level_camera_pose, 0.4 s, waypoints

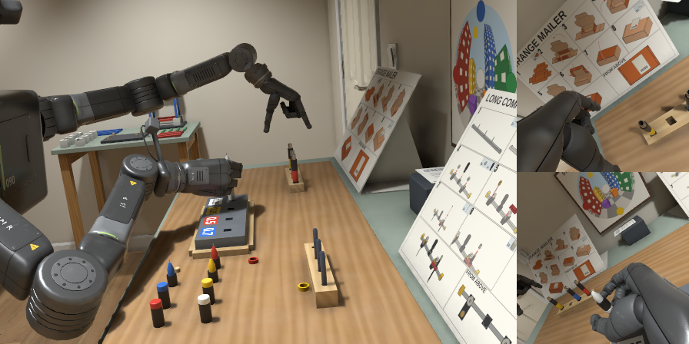R -91 260 1100, 31 26 92, 95 -1 -31, 13, tips 15 27 124, 15 67 125, 6 43 74, -10 41 66, -21 39 60. L 59 232 1413, 0 100 0, -100 0 0, 71, tips 16 12 123, 16 -104 124, 6 -44 74, -10 -40 66, -22 -39 60. Base. Camera 371, -2 24 97, 100 10 0
R477565525531526592595499469013t500500500i500500500m500500500r500500500l500500500 L515558603500600500400500500071t500500500i500500500m500500500r500500500l500500500 B500500500

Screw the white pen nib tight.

R478565526507528596600500493013m500500499 Li499499499l500500499
